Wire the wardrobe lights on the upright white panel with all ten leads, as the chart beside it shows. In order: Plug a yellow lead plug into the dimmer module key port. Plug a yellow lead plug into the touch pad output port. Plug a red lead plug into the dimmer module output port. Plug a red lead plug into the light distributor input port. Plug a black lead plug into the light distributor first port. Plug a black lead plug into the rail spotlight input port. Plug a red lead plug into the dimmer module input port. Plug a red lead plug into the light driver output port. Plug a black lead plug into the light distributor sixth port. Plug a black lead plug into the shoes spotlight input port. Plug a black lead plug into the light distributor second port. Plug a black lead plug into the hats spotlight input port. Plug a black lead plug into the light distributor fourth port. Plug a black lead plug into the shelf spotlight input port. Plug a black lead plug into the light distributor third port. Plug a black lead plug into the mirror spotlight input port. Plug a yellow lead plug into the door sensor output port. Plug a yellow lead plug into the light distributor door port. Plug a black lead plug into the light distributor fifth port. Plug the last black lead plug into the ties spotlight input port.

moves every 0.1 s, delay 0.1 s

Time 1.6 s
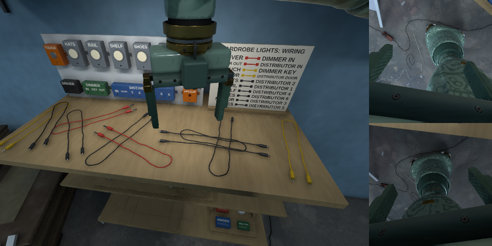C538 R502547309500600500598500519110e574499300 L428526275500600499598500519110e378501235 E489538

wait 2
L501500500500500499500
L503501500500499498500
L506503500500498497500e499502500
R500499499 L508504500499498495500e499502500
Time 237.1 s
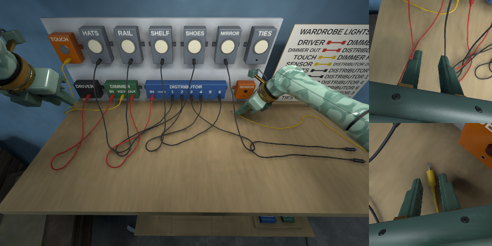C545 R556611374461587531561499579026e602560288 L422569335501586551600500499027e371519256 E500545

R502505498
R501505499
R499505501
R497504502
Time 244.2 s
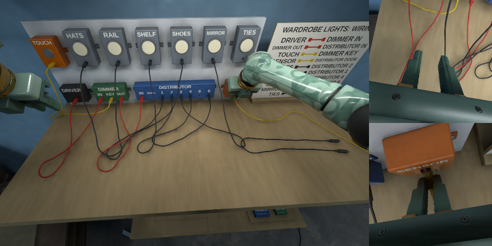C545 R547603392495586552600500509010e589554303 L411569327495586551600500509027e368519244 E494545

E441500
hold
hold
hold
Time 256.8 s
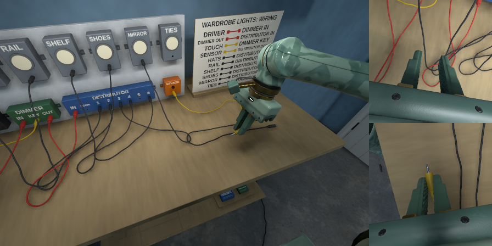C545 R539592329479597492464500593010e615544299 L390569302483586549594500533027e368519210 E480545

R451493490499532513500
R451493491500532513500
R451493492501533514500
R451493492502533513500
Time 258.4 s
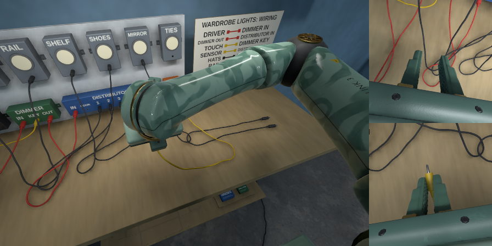C545 R481586319484586548594500533010e555534324 L390569302483586548594500533027e368519210 E480545

hold
B500502500
B500508500
B500519500
B501530500
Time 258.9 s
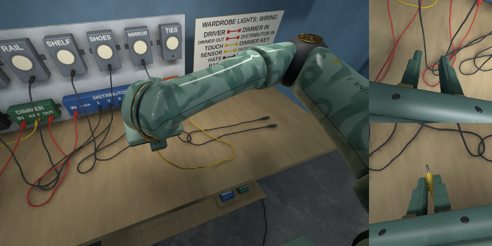C545 R481586319483586548594500533010e555534324 L389568302483586548594500533027e368519210 E480545

R497499499500500499500 B501539500
B501546500
B501550499
B501551499
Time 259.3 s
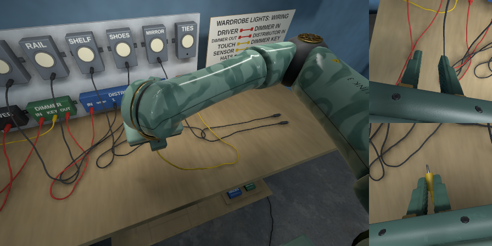C545 R481586319484587547594500533010e553534323 L390569302483586548594500533027e366519209 E480545

B500549500
B500544500
B501537500
B501527500
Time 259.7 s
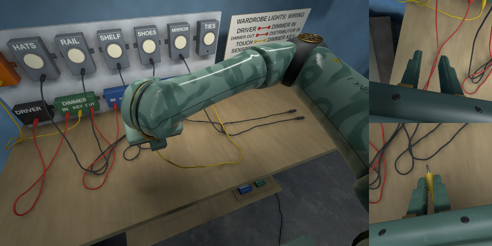C545 R481586319484587547594499533010e556534324 L390569302483586549594500533027e369519210 E480545

B500516500
hold
hold
hold
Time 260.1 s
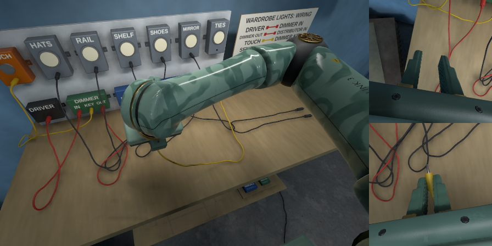C545 R481586319484587547594499533010e556534324 L390569302483586549594500533027e369519210 E480545

hold
hold
hold
hold
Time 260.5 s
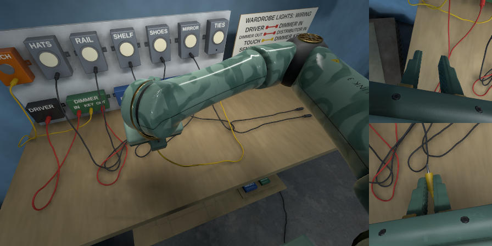C545 R481586319484587547594499533010e556534324 L390569302483586548594500533027e369519210 E480545

hold
hold
R498501506
R495503514
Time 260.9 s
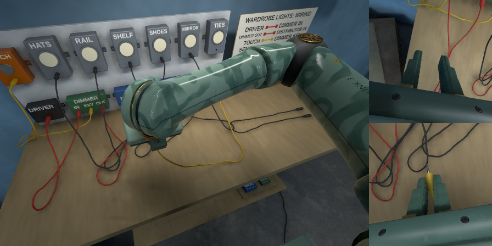C545 R481586319484587547594499533010e556534324 L390569302483586548594500533027e368519210 E480545

R491505527
R486508539
R483510547
R482510551
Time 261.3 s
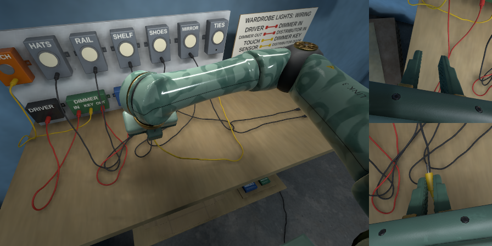C545 R477588330484587547594499533010e556539324 L390569302483586549594500533027e368519210 E480545

R482510553
R482510553
R481510553
R482510552
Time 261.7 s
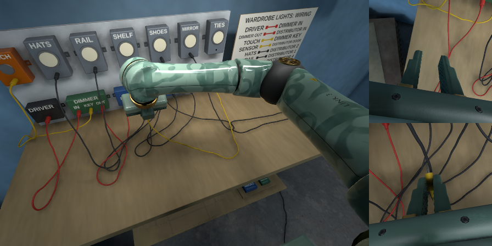C545 R469593351485587546594499533010e550546323 L390569302483586548594500533027e368519210 E480545

R484508545
R487506537
R491504526
R495502516502500501500
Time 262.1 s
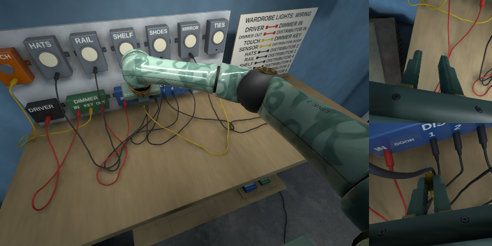C545 R462597371484587546594499533010e540549321 L390569302483586548594500533027e368519210 E480545

R498500507
R499499502
hold
hold
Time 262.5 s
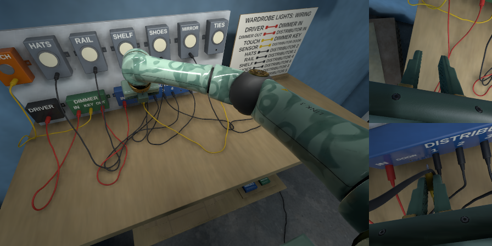C545 R461597375484587547594500533010e537550320 L390569302483586549594500533027e368519210 E480545

hold
hold
R491506498
R482513497500499500500
R480515499
